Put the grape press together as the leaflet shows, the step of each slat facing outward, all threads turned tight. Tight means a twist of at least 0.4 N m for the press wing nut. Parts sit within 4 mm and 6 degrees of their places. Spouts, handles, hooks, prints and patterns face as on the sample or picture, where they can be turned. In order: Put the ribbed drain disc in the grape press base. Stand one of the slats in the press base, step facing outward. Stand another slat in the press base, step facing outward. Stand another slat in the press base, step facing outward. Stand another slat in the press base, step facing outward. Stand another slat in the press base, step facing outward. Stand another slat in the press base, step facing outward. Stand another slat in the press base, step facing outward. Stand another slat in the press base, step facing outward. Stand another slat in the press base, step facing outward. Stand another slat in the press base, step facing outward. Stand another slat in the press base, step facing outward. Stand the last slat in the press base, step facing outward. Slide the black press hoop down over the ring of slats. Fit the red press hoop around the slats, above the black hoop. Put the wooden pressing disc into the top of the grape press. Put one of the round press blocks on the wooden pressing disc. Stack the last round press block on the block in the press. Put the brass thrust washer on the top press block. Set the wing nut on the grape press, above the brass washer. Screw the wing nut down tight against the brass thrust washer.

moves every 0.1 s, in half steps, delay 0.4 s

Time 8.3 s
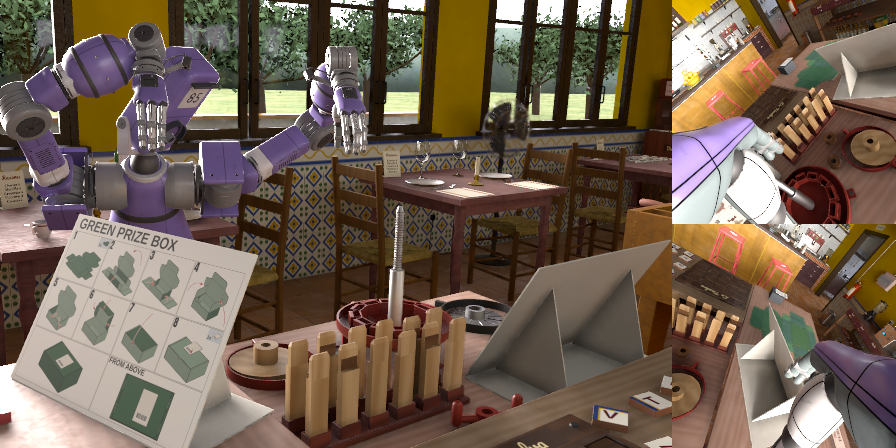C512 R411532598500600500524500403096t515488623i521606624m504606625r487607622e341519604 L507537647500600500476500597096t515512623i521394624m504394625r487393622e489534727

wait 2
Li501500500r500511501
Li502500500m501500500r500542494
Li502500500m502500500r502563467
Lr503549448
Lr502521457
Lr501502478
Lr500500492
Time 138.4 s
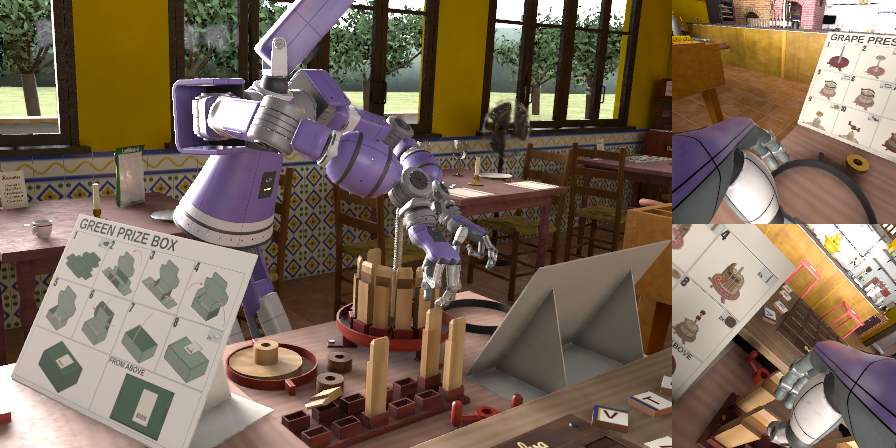C512 R551600562488599492557500418021t515529624i523566625m507564625r490540566e473521581 L596615681494582443401500511068t515495625i524412625m506412625r490459565e549541772

Rt500504500i500496500m500495500
Rt499505500i500495500m500495500
Rt499500500i500495500m499500500
Ri500495500m500500499
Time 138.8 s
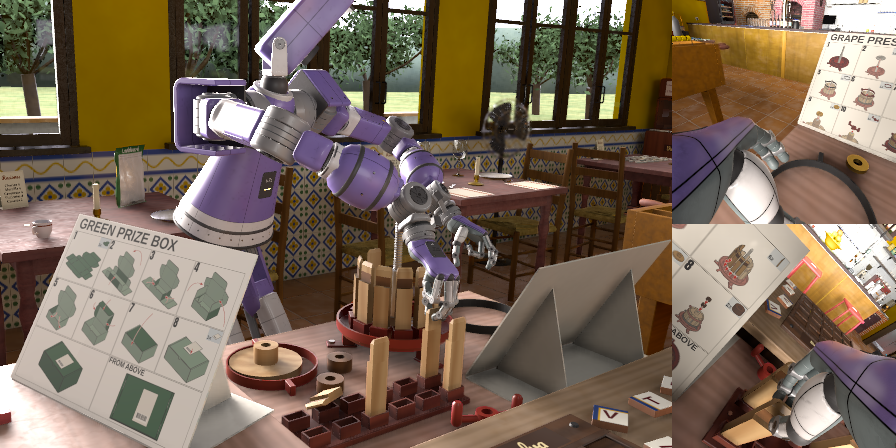C512 R551607562488599492557500418011t515534624i524561625m507558625r490540566e474526582 L596615681494582443401500511068t515495625i524412625m506412625r490459565e549541772

Rt501511497i499497499m500494498
Rt503528489i498491496m499487494r500501498
R500500500t506540479i496484492m498481490r500500497
Rt506542475i496481490m498479487r500494500
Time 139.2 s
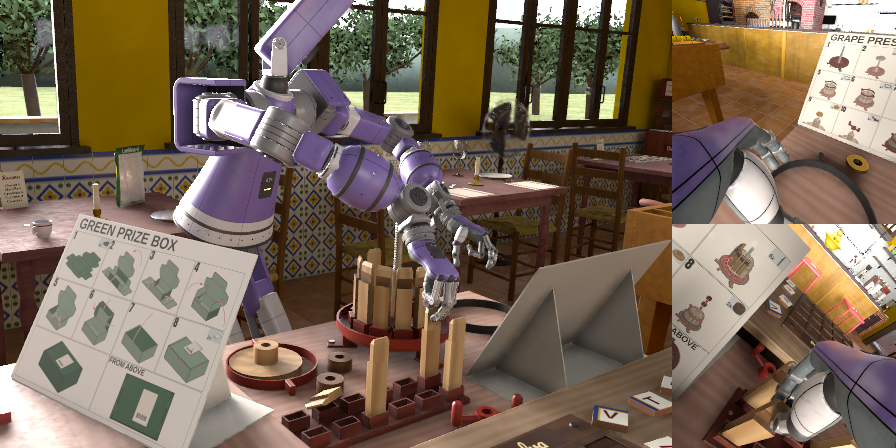C512 R551607562488599492557500418007t515534625i524556626m506556626r490540566e474526582 L596615681494582443401500511068t515495625i524412625m506412625r490459565e549541772

Rt506541476i496480490r500495500
Rr500496502
Rr500497502
Rt505540476
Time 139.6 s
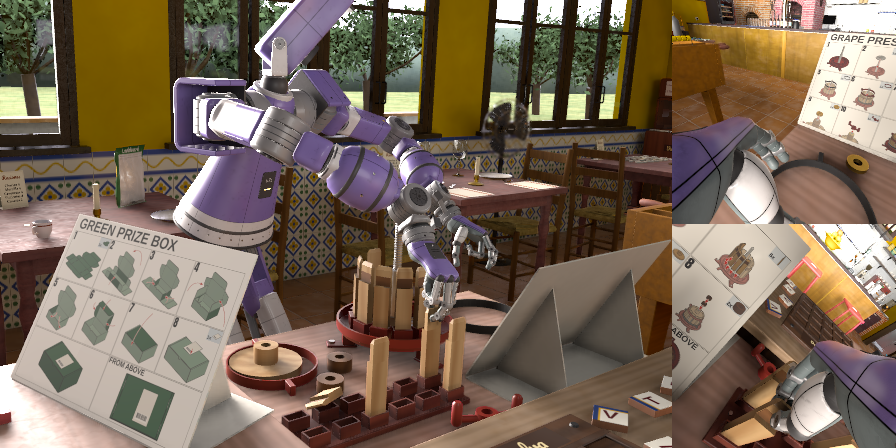C512 R551608562488599492557500418002t515538624i522556625m506555626r490540564e474526582 L596615681494582443401500511068t515495625i524412625m506412625r490459565e549541772

hold
hold
hold
hold
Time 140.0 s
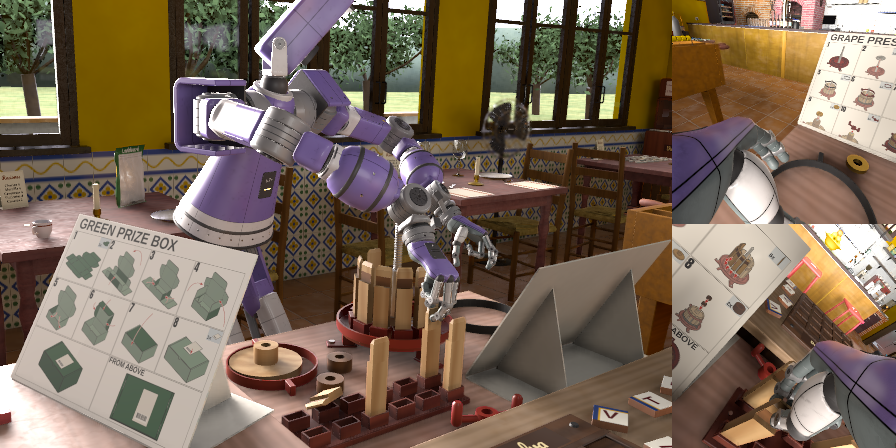C512 R551608562488599492557500418002t516538624i526555625m506555626r490533567e474526582 L596615681494582443401500511068t515495625i524412625m506412625r490459565e549541772

hold
R500484500
R500464500e495474497
R500434500e491456493
R500410500e487448492
R500400500e481446493
R500394500e483446496
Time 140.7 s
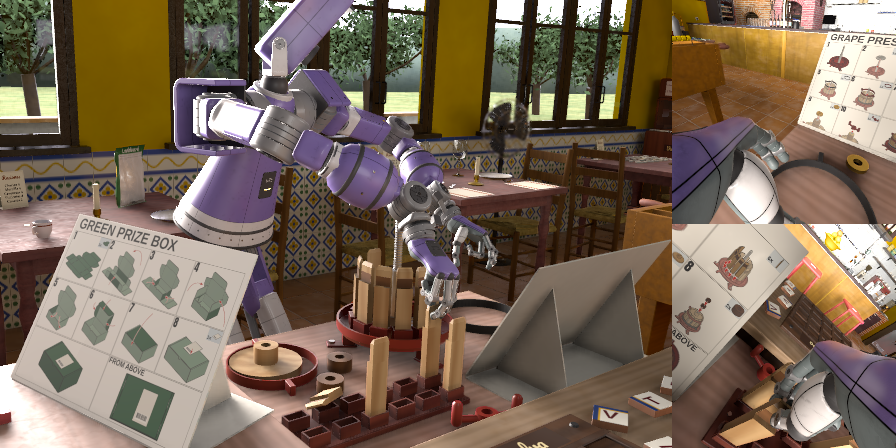C512 R551605562488599492557500418002t516538624i526555625m506555626r490533567e474526582 L596615681494582443401500511068t515495625i524412625m506412625r490459565e549541772

R500392500e484448498
R500392500e486448502
R503394504e491448507
R508396513
